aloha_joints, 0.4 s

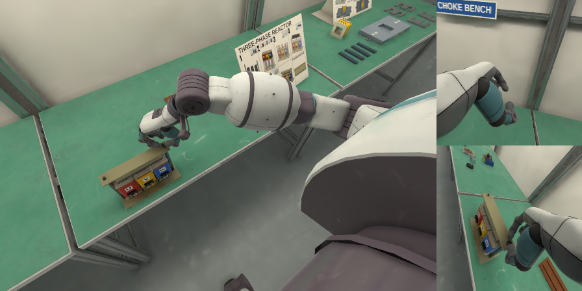R joints 42 50 -44 126 48 -67 13, 538 -117 931, 0 0 -100, 72 70 0, 4, tips 20 41 134, 30 76 136, 9 55 89. L joints 100 83 -98 103 36 -14 99, 758 480 1144, 52 -52 -67, -84 -44 -32, 18, tips 24 -31 134, 25 -86 135, 8 -54 93. Torso joints 536. Base. Camera 128 -41 1500, 45 -32 -83, -58 -82 0
[1.737, 1.445, -1.704, 1.803, 0.626, -0.241, 1.732, 0.15, 0.024, -0.031, 0.134, 0.025, -0.086, 0.135, 0.008, -0.054, 0.093, 0.739, 0.870, -0.775, 2.205, 0.840, -1.173, 0.234, 0.03, 0.020, 0.041, 0.134, 0.030, 0.076, 0.136, 0.009, 0.055, 0.089, 0.536, 0.000, 0.000, 0.000]

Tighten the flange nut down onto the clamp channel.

[1.737, 1.445, -1.704, 1.803, 0.626, -0.241, 1.732, 0.16, 0.024, -0.031, 0.134, 0.025, -0.086, 0.135, 0.008, -0.054, 0.093, 0.737, 0.869, -0.776, 2.206, 0.836, -1.172, 0.235, 0.03, 0.024, 0.041, 0.133, 0.026, 0.076, 0.135, 0.009, 0.055, 0.092, 0.536, 0.000, 0.000, 0.000]
